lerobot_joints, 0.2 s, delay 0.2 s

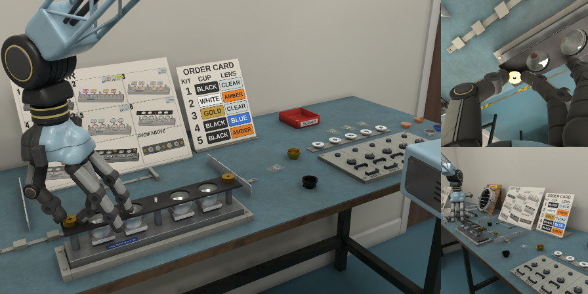R joints -77 55 -26 76 26 55 161, 439 719 908, 0 1 -100, -42 -91 -1, 18, tips 0 -21 175, 30 96 175, 0 21 178, -30 99 175. Torso joints 523. Base. Camera -289 663 1308, 88 -28 -39, -32 -95 -4
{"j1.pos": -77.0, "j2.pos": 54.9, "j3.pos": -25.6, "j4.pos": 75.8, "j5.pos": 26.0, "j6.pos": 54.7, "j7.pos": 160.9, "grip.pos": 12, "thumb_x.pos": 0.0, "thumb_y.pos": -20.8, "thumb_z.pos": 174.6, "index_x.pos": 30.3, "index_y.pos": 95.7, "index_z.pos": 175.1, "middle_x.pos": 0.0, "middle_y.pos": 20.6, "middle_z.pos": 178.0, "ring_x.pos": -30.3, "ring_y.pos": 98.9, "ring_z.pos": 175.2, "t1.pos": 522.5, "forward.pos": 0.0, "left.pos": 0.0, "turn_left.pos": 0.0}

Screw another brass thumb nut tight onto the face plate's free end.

{"j1.pos": -77.1, "j2.pos": 55.1, "j3.pos": -25.6, "j4.pos": 75.6, "j5.pos": 26.1, "j6.pos": 54.8, "j7.pos": 161.3, "grip.pos": 12, "thumb_x.pos": 0.0, "thumb_y.pos": -21.8, "thumb_z.pos": 174.6, "index_x.pos": 30.3, "index_y.pos": 95.3, "index_z.pos": 175.3, "middle_x.pos": 0.0, "middle_y.pos": 21.7, "middle_z.pos": 178.0, "ring_x.pos": -30.3, "ring_y.pos": 99.6, "ring_z.pos": 174.8, "t1.pos": 522.4, "forward.pos": 0.0, "left.pos": 0.0, "turn_left.pos": 0.0}
